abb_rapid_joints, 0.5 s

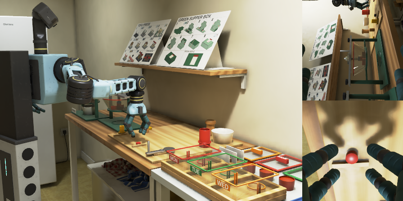R joints 106 130 -111 134 -103 91 -151, 226 -460 70, 0 0 -100, 91 -41 0, 34, tips 18 -25 131, 19 25 131, -19 25 131, -19 -25 131. L joints 72 129 -128 130 -13 76 40, 163 235 155, 21 -98 3, 3 -3 -100, 112, tips 19 66 131, 19 -66 131, -19 -66 131, -19 66 131. Torso joints 717. Base. Camera -824 -1454 448, 75 65 -16, 65 -76 -1
T_ROB_R: MoveAbsJ [106.1,130.3,-111.2,134.0,-103.4,91.1,-150.5], vmax, fine, tool0;
T_ROB_R: g_MoveTo 33.8;
T_ROB_R: Set_thumb [18.3,-24.8,130.9];
T_ROB_R: Set_index [18.6,25.2,130.9];
T_ROB_R: Set_middle [-18.6,25.2,130.8];
T_ROB_R: Set_ring [-18.6,-25.1,131.0];
T_ROB_L: MoveAbsJ [71.7,129.3,-128.5,130.3,-12.9,76.1,39.6], vmax, fine, tool0;
T_ROB_L: g_MoveTo 111.7;
T_ROB_L: Set_thumb [18.6,66.1,131.0];
T_ROB_L: Set_index [18.6,-66.1,131.1];
T_ROB_L: Set_middle [-18.6,-66.1,131.1];
T_ROB_L: Set_ring [-18.6,66.1,131.0];
Set_torso [717.4];
Set_base [0.0,0.0,0.0];

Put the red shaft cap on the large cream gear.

T_ROB_R: MoveAbsJ [105.0,129.9,-114.2,133.4,-105.5,87.8,-150.2], vmax, fine, tool0;
T_ROB_R: g_MoveTo 33.5;
T_ROB_R: Set_thumb [18.3,-25.6,131.3];
T_ROB_R: Set_index [18.6,24.6,131.0];
T_ROB_R: Set_middle [-18.6,24.5,130.9];
T_ROB_R: Set_ring [-18.6,-24.5,131.0];
T_ROB_L: MoveAbsJ [71.7,129.3,-128.4,130.4,-12.9,76.1,39.6], vmax, fine, tool0;
Set_base [0.0,-0.1,0.0];
